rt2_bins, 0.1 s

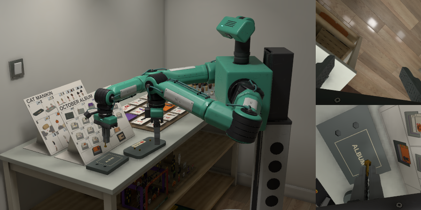R 685 129 113, 0 0 -100, 73 -69 0, 4. L 459 408 250, 0 0 -100, 0 100 0, 110. Base. Camera 490 1900 876, -2 -95 -32, -100 2 0

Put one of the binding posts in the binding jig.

0 128 128 128 128 128 128 255 128 128 128 128 128 128 0 136 142 128
